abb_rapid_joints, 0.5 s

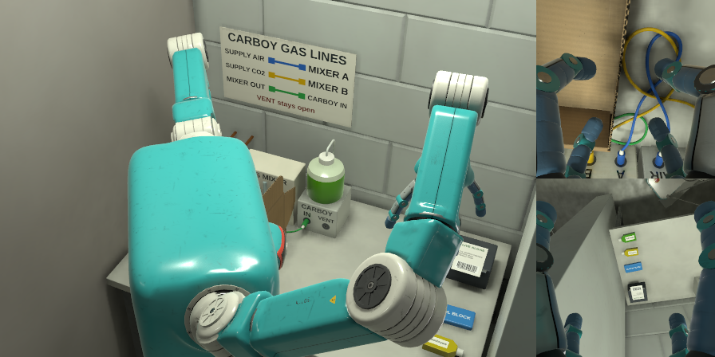R joints 127 63 -75 86 131 -116 -28, 362 -211 708, 0 0 -100, 0 100 0, 126, tips 0 -73 123, 72 0 123, 0 72 123, -72 0 123. L joints 8 103 -89 135 15 -32 94, 58 464 120, -1 -1 -100, -97 -25 1, 65, tips 0 39 123, 39 0 123, 0 -39 123, -39 0 123. Torso joints 629. Base. Camera -12 -948 1426, 12 77 -63, 99 -16 -2
T_ROB_R: MoveAbsJ [127.0,62.5,-75.0,86.2,130.7,-115.6,-28.4], vmax, fine, tool0;
T_ROB_R: g_MoveTo 126.1;
T_ROB_R: Set_thumb [0.0,-72.6,123.2];
T_ROB_R: Set_index [72.4,0.0,123.3];
T_ROB_R: Set_middle [0.0,72.4,123.3];
T_ROB_R: Set_ring [-72.4,0.0,123.3];
T_ROB_L: MoveAbsJ [7.5,103.4,-89.5,135.2,15.5,-32.1,93.9], vmax, fine, tool0;
T_ROB_L: g_MoveTo 65.1;
T_ROB_L: Set_thumb [0.0,39.2,122.8];
T_ROB_L: Set_index [39.4,0.0,122.8];
T_ROB_L: Set_middle [0.0,-39.3,123.1];
T_ROB_L: Set_ring [-39.5,0.0,123.0];
Set_torso [628.9];
Set_base [0.0,0.0,0.0];

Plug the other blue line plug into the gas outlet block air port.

T_ROB_L: MoveAbsJ [8.3,114.2,-88.5,143.0,20.0,-29.5,90.2], vmax, fine, tool0;
T_ROB_L: g_MoveTo 65.2;
T_ROB_L: Set_thumb [0.0,39.0,122.9];
T_ROB_L: Set_index [39.8,0.0,122.8];
T_ROB_L: Set_middle [0.0,-39.7,123.1];
T_ROB_L: Set_ring [-40.0,0.0,123.8];
